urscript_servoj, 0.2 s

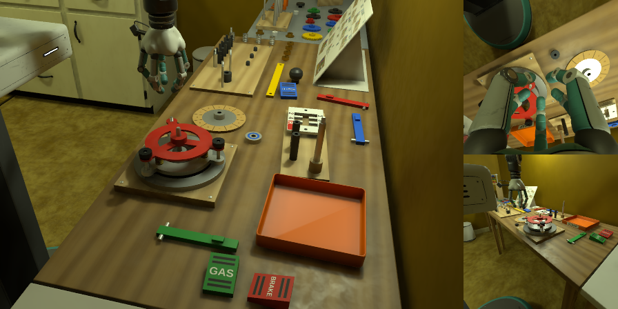R joints -41 21 126 0 33 27, 377 274 166, 0 0 -100, 97 24 0, 40, tips 0 -28 147, 27 -9 146, 16 23 146, -16 23 147, -27 -9 146. Torso joints 754. Camera 787 -616 613, -21 80 -56, 96 27 2
servoj([-0.7104, 0.3708, 2.1935, 0.0008, 0.5799, 0.4642])
rq_move(191)
set_thumb([0.000, -0.028, 0.147])
set_index([0.027, -0.009, 0.146])
set_middle([0.016, 0.023, 0.146])
set_ring([-0.016, 0.023, 0.147])
set_little([-0.027, -0.009, 0.146])
set_torso([0.754])

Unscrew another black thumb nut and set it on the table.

servoj([-0.6642, 0.3435, 2.2256, 0.0017, 0.5754, 0.5732])
rq_move(190)
set_middle([0.016, 0.022, 0.146])
set_little([-0.028, -0.009, 0.146])
